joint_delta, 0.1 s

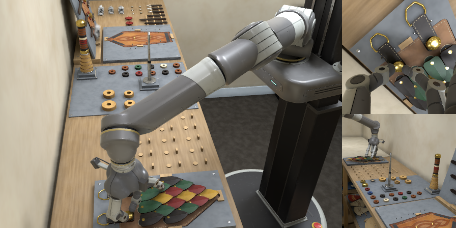R joints -42 74 -44 54 22 80 125, 720 284 46, -3 -2 -100, -80 -60 3, 13, tips 0 -20 175, 30 119 162, 0 16 177, -30 115 165. Torso joints 829. Base. Camera 864 953 861, -30 -75 -59, -93 36 2

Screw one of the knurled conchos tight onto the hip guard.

R490522453495553529745487t500503499i500500500m500496499r500500500 B500500500
